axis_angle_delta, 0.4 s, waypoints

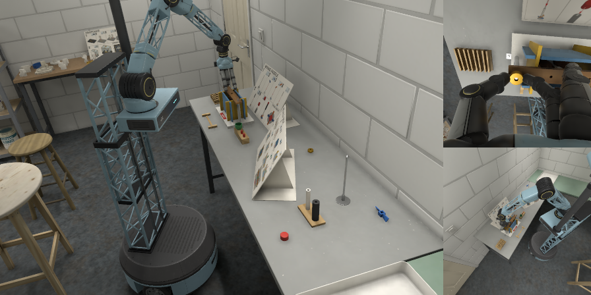R 343 642 184, -1 -1 -100, 47 -88 0, 23, tips 0 -26 176, 30 103 174, 0 21 178, -30 94 176. Base. Camera 855 -1483 1034, -23 82 -52, 97 21 -11

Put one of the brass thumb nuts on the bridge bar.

position: 0.0 0.0 -0.2; rotation: 0.00 0.01 -1.00 22.5; gripper: 2.6; thumb: 0.0 -0.1 0.0; index: 0.0 0.1 0.0; middle: 0.0 0.1 0.0
base: 0.0 0.0 0.0
